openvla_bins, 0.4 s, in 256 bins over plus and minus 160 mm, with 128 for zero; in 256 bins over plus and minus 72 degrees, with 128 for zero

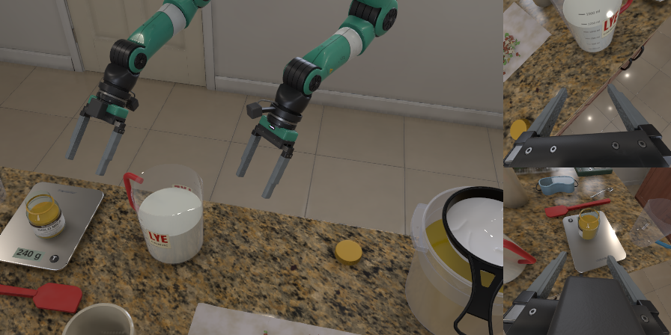R -355 -12 1068, -39 92 5, -85 -38 37, 80. L 5 30 1064, -39 87 29, -61 -48 63, 80. Base. Camera 1765, 1 -71 -70

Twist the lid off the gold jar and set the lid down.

done
